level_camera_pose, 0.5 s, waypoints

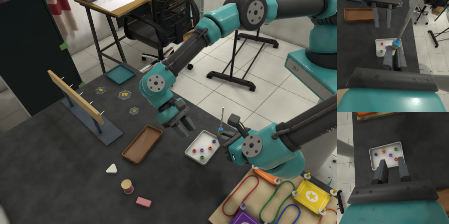R 5 644 506, 55 67 -50, -67 0 -74, 27. L 113 598 431, -54 48 70, 79 0 61, 8. Camera 736, -6 73 68, 100 9 0
R501661376555567450433500426027 L528649358446548570579500561008

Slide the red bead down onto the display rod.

R498667378554567450433499426028 L528649358446548570579500561000
